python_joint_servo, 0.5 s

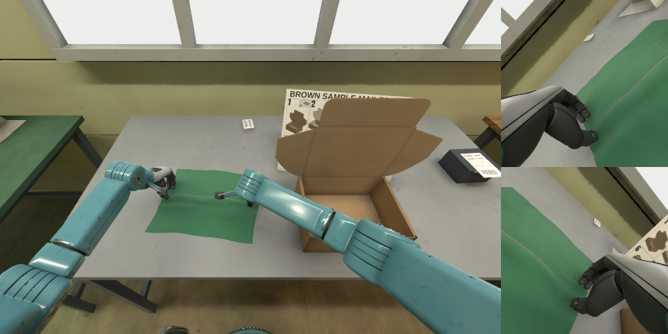R joints 46 1 -65 64 5 -71 69, 525 -3 852, -4 0 -100, 99 -14 -4, 28, tips 15 25 124, 21 68 126, 4 69 125. L joints 29 25 -22 74 27 -56 7, 554 283 851, -4 0 -100, -99 11 4, 28, tips 15 -26 125, 21 -69 125, 4 -68 126. Torso joints 411. Base. Head 0 48. Camera 116 0 1466, 67 0 -74, 0 -100 0
right.servo_j([0.796, 0.010, -1.141, 1.115, 0.095, -1.241, 1.205])
right.gripper.move(0.028)
right.move_thumb(0.015, 0.025, 0.124)
right.move_index(0.021, 0.068, 0.126)
right.move_middle(0.004, 0.069, 0.125)
left.servo_j([0.500, 0.428, -0.388, 1.290, 0.466, -0.982, 0.124])
left.gripper.move(0.028)
left.move_thumb(0.015, -0.026, 0.125)
left.move_index(0.021, -0.069, 0.125)
left.move_middle(0.004, -0.068, 0.126)
torso.move(0.411)
base.move(0.000, 0.000, 0.000)
head.move(0.001, 0.840)

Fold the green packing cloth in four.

right.servo_j([0.777, 0.021, -1.147, 1.156, 0.064, -1.262, 1.238])
right.gripper.move(0.029)
right.move_thumb(0.015, 0.025, 0.125)
right.move_middle(0.004, 0.068, 0.126)
left.servo_j([0.483, 0.443, -0.385, 1.312, 0.479, -0.967, 0.109])
left.gripper.move(0.029)
left.move_thumb(0.015, -0.025, 0.125)
